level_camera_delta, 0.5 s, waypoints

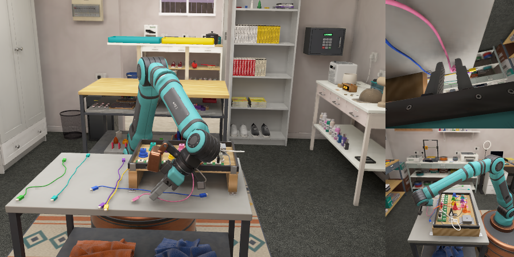R -111 541 1061, -67 74 2, -4 0 -100, 21. Camera 568, 1 29 96, 100 -2 0

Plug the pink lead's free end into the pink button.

R500475500500500500500
